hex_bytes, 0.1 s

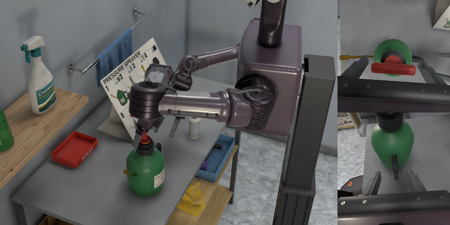R -10 1285 1603, -34 67 -67, -89 0 45, 56. L -82 1197 1477, -28 95 13, 43 0 90, 110. Base. Camera 2220, 0 60 80, 100 -1 0

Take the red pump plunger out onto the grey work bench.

8008008008008008007D58008008008008008005D1800800800
